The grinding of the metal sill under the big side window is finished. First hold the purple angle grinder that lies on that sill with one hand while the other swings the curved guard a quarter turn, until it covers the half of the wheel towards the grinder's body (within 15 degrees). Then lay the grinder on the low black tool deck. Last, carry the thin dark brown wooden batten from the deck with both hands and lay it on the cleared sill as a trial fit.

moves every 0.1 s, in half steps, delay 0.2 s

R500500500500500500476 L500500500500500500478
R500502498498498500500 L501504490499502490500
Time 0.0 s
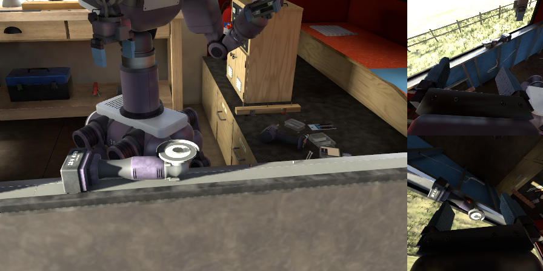C528 R437579509499600501559500581094e398456519 L553559606471509405412537531094e520615694

R500506494496496500500e500504494 L500508476494506474500
R501510488494494498500e499506492 L501514458491512455500
R501512484492492495500e501508490 L499518448488516443500
R501512482490490497500e507506490 L502520442486516437500
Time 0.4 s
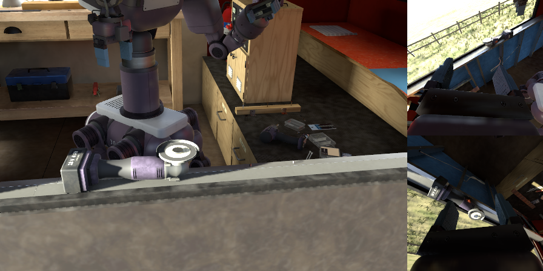C528 R437579508500600499558501582070e398456519 L553560603469510405418548532074e521615692

R501514482488488497500e509508489 L502522444486518435500
R501518478486486495500e501514484 L502524444488520435500
R502520476486486495500e480526475 L502524444488522435500
R502520476484486495500e458538467 L500522446488522437500
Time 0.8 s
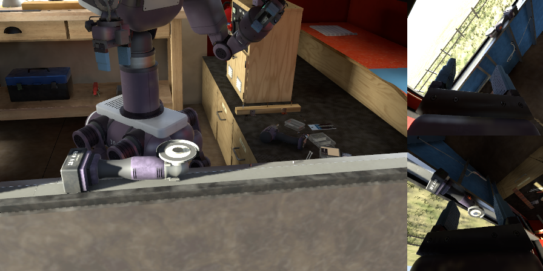C528 R438582505502600493552505585070e399458517 L553564593465516408446577534072e526614685

R502520474484486497500e442548464 L499522448488524437500
R502520474484484497500e448550469 L499524448488526437500
R502522472484484497500 L503528448488526437500
R502522472484486497500 L501526448488528439500
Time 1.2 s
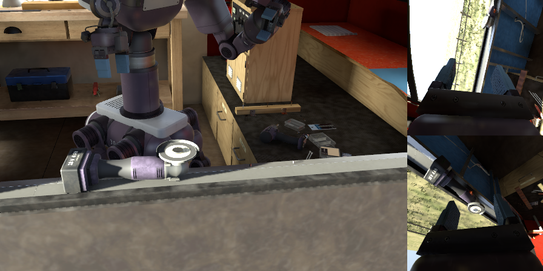C528 R438586500506598483544513589070e392465511 L553568581460526412491594532072e533611679

R502522474484486497500 L501526450490530439500
R500522474484486499500 L501528450490532441500
R500524472486486499500 L503530452490534441500
R502524472486486499500 L501530454490534441500
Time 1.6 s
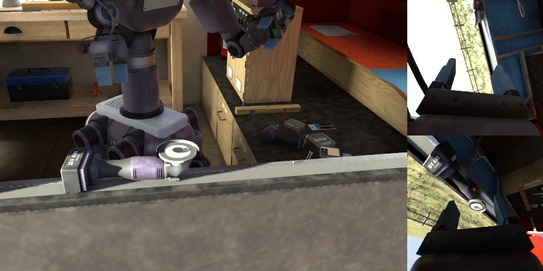C528 R438590494511596473535522591070e385474505 L553574571457538418537590522072e541607672

R502526472486486499500 L501530454492536441500
R500526474488486501500 L501532452492538443500
R500526474490488501500 L505532452492540445500
R502524474490488501500 L505532454493540447500
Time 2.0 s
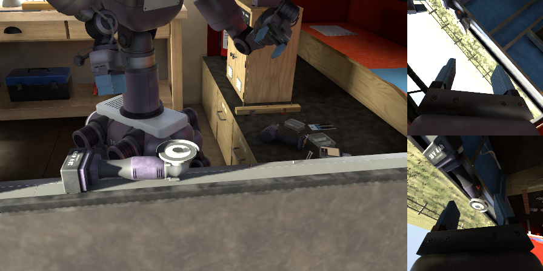C528 R439596488515592464524532592070e381482501 L554581560456553427577564500072e548601666

R502526474490488499500 L503532456494542445500
R500526474492488501500 L503532456493544447500
R500528476494488502500 L503534456495544448500
R502526476494488502500 L505534456497546450500
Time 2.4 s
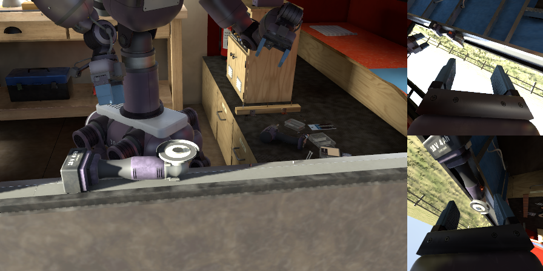C528 R439601483518590459516538591070e377490498 L554587550459566437591530472072e554594658

R502528476494490502500 L503536456497546450500
R500528476496490502500 L505536456499548452500
R500528476496490502500 L505536456501550454500
R500526476498490504500 L507534456501550454500
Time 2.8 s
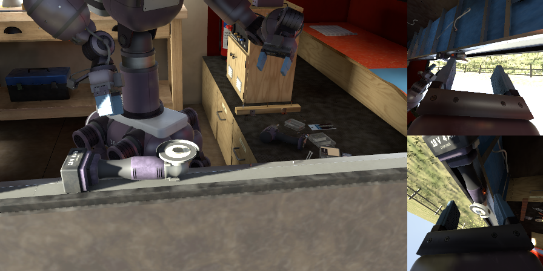C528 R439607478520588457509542590070e373499496 L555594541466578448582498443072e559587648

R501528478498490504500 L505536456501550454500
R501526480498490502500 L505536456503552456500
R499526482498492502500 L507534458507552458500
R499522482500494502500 L505534458509554458500
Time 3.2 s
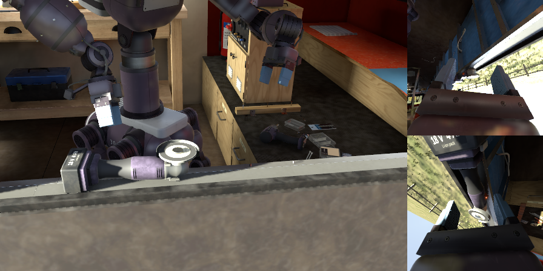C528 R439612473521588457501543590070e370508495 L556602532477589459553476419072e560579638

R499520486500494502500 L507536458511554459500
R501516488500494502500 L504532462510548465500
R501512490 L506524468508538470500
R500506494500498502500 L503514480503524480500
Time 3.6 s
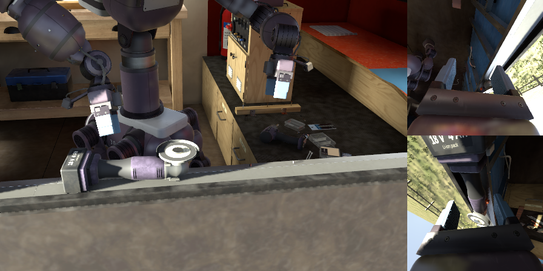C528 R439617470522588458496544590070e368514495 L558609523491596472511473404072e559571625

L503506492501512490500
hold
R500500500
hold
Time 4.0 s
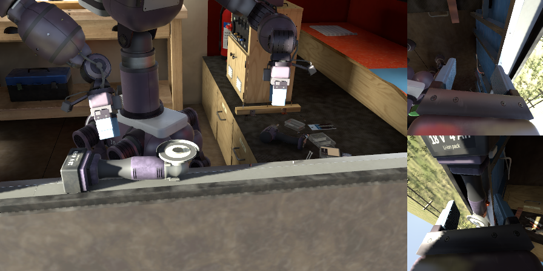C528 R439618469522588458494544590070e367516494 L558612520499597476494476403072e556568618

R500504500498502500500 L498500500
R504510498494504506500
R510522495489508513500
R513536489485510517500 L500500498
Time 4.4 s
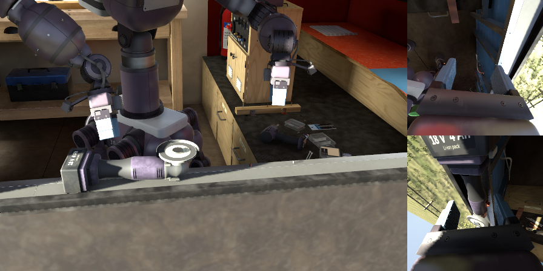C528 R439619469521588457495545589070e367517494 L558612520499597476494476403072e556568618

R515550481485510515500
R512560471489508509500
R508564464
R504554466
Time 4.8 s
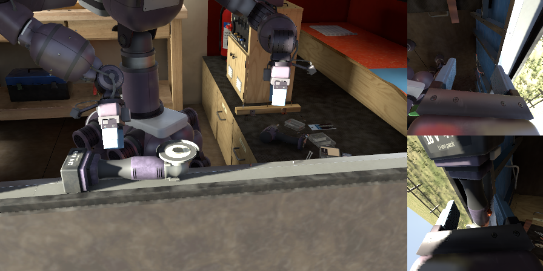C528 R441625467510586449495551586070e367534494 L558612520499597476494476403072e556568618

R504542474
R503534478
R501530482
R501518488
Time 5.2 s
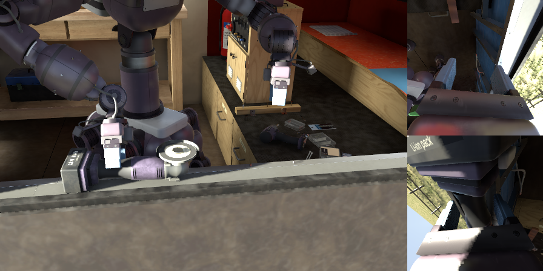C528 R443637460508585447495553585070e369547494 L558611520499597476494476403072e556568618

hold
hold
hold
R500506496498500500460
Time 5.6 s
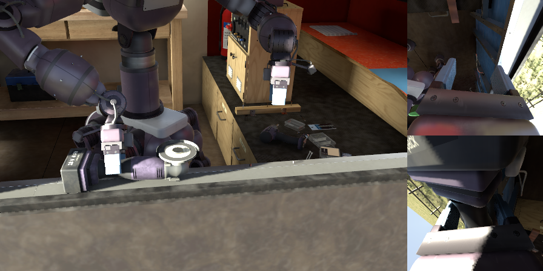C528 R443640458508585448495552585070e369550495 L558611520499597476494475403072e556568618

R500506496498500500460
R500506496498500500460
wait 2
R501502492496500500460
R500504500500500500490
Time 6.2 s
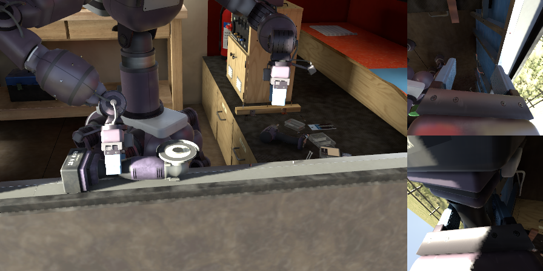C528 R443640459507586449495552586057e370550495 L558612520499597476494476403072e556568618

R500504500500500500490
R500504500498500500490
hold
hold
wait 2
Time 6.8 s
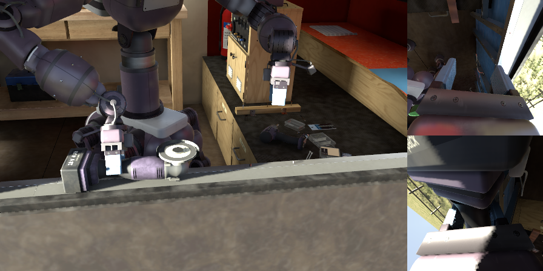C528 R443640458508585448495553585048e370550495 L558611520499597476494476403072e556568618

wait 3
R500498502490500499500
R502492506480500499500
R511484509470500498500
R529474514466500498500
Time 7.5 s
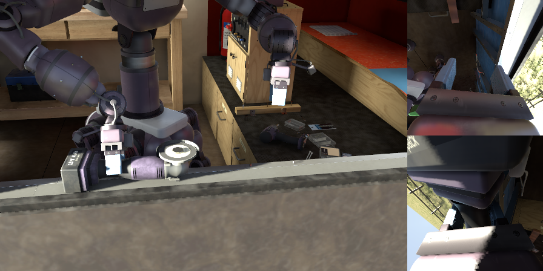C528 R443640458508584446495554584048e369551495 L558612520499597476494476403072e556568618

R563462518464500498500
R593452522464500498500
R611454523474500494500
R611458525486500493500
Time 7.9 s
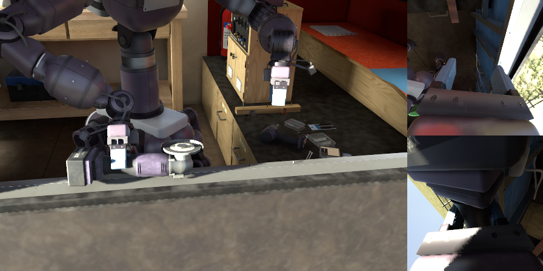C528 R447638460507571430495571571048e370559497 L558612519499597476494476403072e557568618

R609470523
R609478521497500492500
R609488523
R607490521500500494500
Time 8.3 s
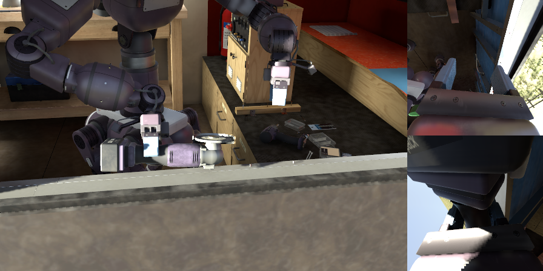C528 R469632465508562422494578562048e384572496 L558611519499597476494476403072e557568618

R607492521502500494500
R607498519506500494500e596530508
R605512519518500495500e598526510
R599520515528500496500e591518512
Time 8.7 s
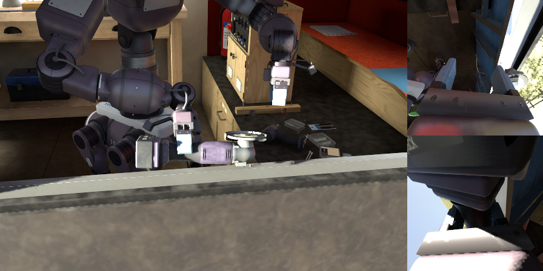C528 R491632468508562422495578562048e403583497 L558611519499597476494476403072e556568618

R572522509534500496500e563512510
R540516503534498496500e536502504
R512508499528498496500e512498499
R502504500522500497500e504496496
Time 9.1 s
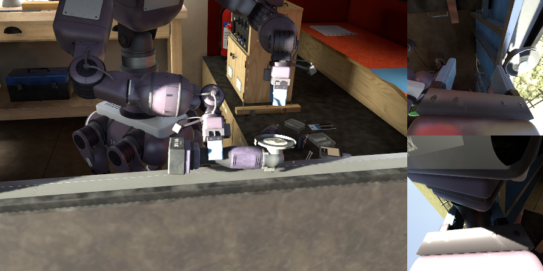C528 R510637470507575434495566575048e421587500 L558612519499597476494476403072e556567618

R500498502512500499500
hold
R498494504500500498500
hold
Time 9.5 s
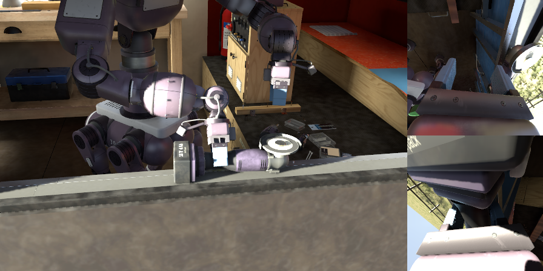C528 R512640469507585447495553585048e423586500 L558612520499597476494476403072e556567618

hold
R500492502 L500496502
Le506506500
hold
R500490502e493508486 L500498500e516516499
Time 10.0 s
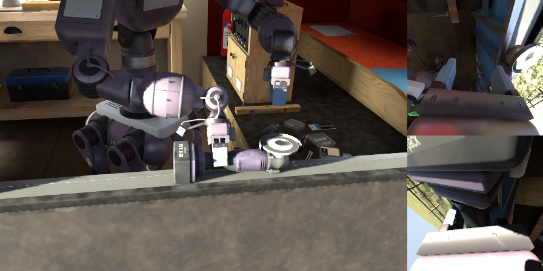C528 R512640469507585448495553585048e423586500 L558612520499597476494476403072e556567618

Re493514482 L500492500e522520497
Re493520478 Le528530498
R502488502e494520476 L502494500e530530496
Re496524474 Le532532494
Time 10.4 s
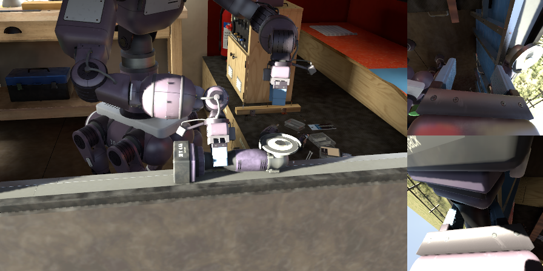C528 R512640470507585448495553585048e423588498 L558611520499597476494476403072e559570618

Re496526472 Le537538492
Re498530470 Le537542490
R502486500e498532468 Le539544489
Re500532468 L498494500e537546484
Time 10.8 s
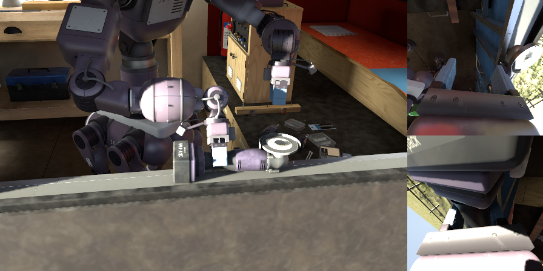C528 R512640470507585448495553585048e422594493 L558611520499597476494476403072e565577617

Re502532468 Le535546482
R502488500498500496500e504530468 Le533546480
Re504530470 Le533546480
Re506532470 Le530546478
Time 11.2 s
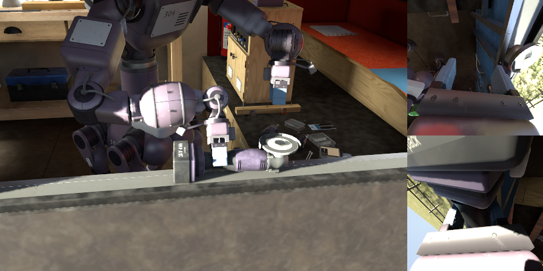C528 R512640470507585448495553585048e422601487 L558611520499597475494475403072e573587615

R502488500498500498500e508534472 L500500500e528546476
Re510532473 Le526544474
R502490500e512532473 Le524544474
Re512532475 L500498502e522544473
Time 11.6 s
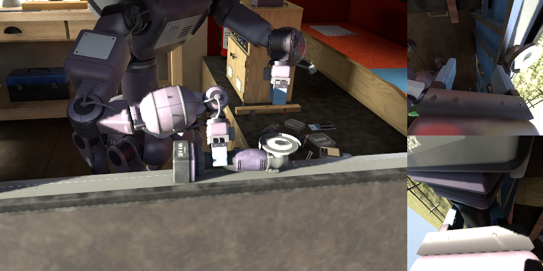C528 R512640470508585448495553585048e423608481 L558611520499597475494475403072e579596611

Re512532477 L500500502e520542473
R502492500e511526481 Le516534475
Re509520485 L500500500e511526479
R500494502e507516488 Le507520482
